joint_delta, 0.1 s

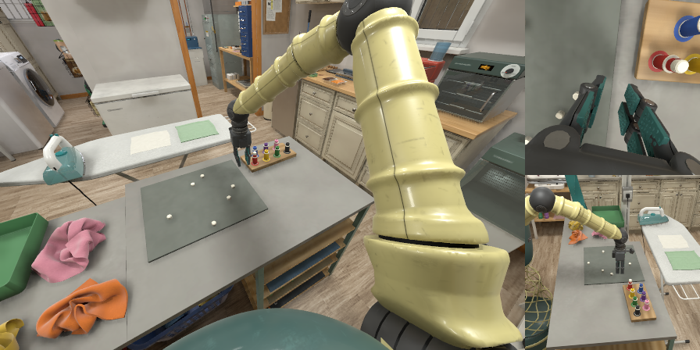R joints 131 19 23 91 -39 -51 32, 825 -209 112, 1 -1 -100, -5 -100 1, 31. Torso joints 569. Base. Camera 129 -32 626, 71 -28 -65, -37 -93 0

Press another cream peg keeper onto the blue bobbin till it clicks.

R503474497544503541537500 B500500500
